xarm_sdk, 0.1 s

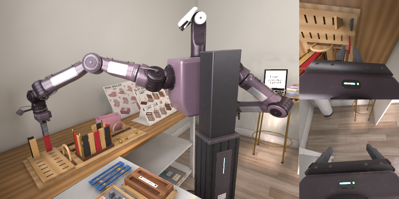R 322 -477 -5, 40 -55 -73, -81 -59 0, 110. L 292 795 138, 0 0 -100, 88 47 0, 24. Base. Camera -721 499 542, 92 -28 -27, -31 -95 -6
right.set_servo_cartesian([322.4, -477.0, -5.3, 179.9, -43.2, -53.9])
right.set_gripper_position(850)
left.set_servo_cartesian([292.1, 794.8, 137.8, -179.9, 0.1, 118.1])
left.set_gripper_position(185)
base.move(0.0, 0.0, 0.0)

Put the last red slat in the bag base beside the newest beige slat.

right.set_servo_cartesian([322.4, -477.2, -5.4, 180.0, -43.2, -53.9])
left.set_servo_cartesian([292.8, 794.8, 130.7, -180.1, 0.0, 118.1])
base.move(0.1, 0.0, 0.0)
